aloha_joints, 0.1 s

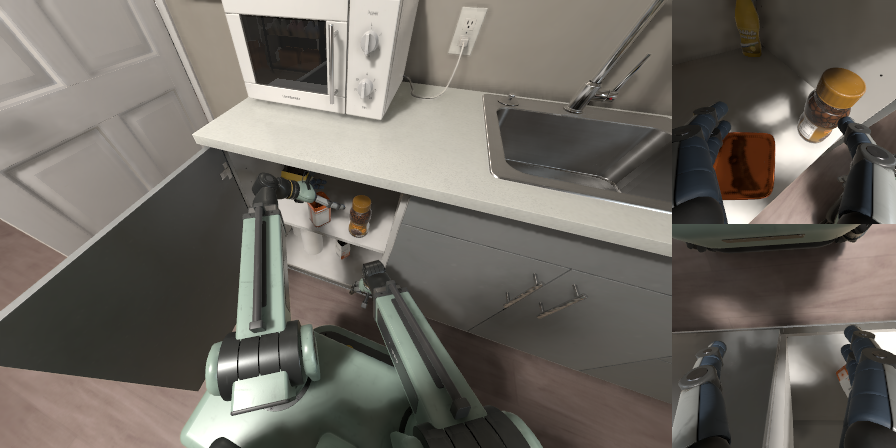R joints -33 67 6 -6 -63 -55, 403 35 370, 11 -4 -99, 0 100 -4, 126, tips 0 -75 146, 12 74 147, -12 74 147. L joints 33 94 6 56 -77 16, 570 269 686, 66 -54 -52, -61 -79 4, 122, tips 0 70 146, 12 -69 146, -12 -69 146. Torso joints 272. Camera 31 30 1237, 59 24 -77, 38 -93 0
[0.570, 1.647, 0.006, 0.983, -1.339, 0.282, 0.97, 0.000, 0.070, 0.146, 0.012, -0.069, 0.146, -0.012, -0.069, 0.146, -0.582, 1.164, 0.006, -0.103, -1.099, -0.952, 1.00, 0.000, -0.075, 0.146, 0.012, 0.074, 0.147, -0.012, 0.074, 0.147, 0.272]

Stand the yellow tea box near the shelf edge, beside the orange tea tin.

[0.549, 1.637, 0.005, 0.931, -1.142, 0.418, 0.97, 0.000, 0.071, 0.145, 0.012, -0.069, 0.146, -0.012, -0.069, 0.146, -0.582, 1.164, 0.006, -0.104, -1.099, -0.952, 1.00, 0.000, -0.075, 0.146, 0.012, 0.074, 0.147, -0.012, 0.074, 0.147, 0.272]
